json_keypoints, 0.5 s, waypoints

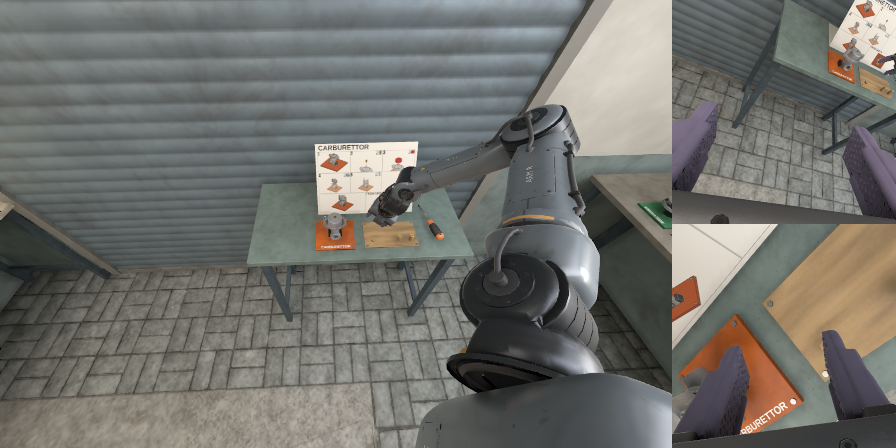R 302 -676 128, 28 -33 -90, -95 6 -32, 56. L 546 244 499, 24 -82 -53, -85 -44 30, 94. Base. Head -65 52. Camera 191 -68 862, 26 -56 -79, -91 -42 0
{"right": {"points": [268.3, -636.9, 236.6, 338.2, -678.6, 140.6, 266.5, -674.0, 116.3]}, "left": {"points": [517.7, 342.0, 561.8, 497.9, 219.1, 515.6, 594.6, 269.1, 481.8]}, "base": [0.0, 0.0, 0.000], "head": [-1.140, 0.908]}

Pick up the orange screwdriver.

{"right": {"points": [92.2, -670.8, 180.6, 182.3, -721.4, 108.7, 116.7, -755.2, 90.5]}, "left": {"points": [517.8, 342.0, 561.8, 498.0, 219.0, 515.5, 594.7, 269.0, 481.7]}, "base": [0.1, 0.0, 0.000], "head": [-1.138, 0.908]}
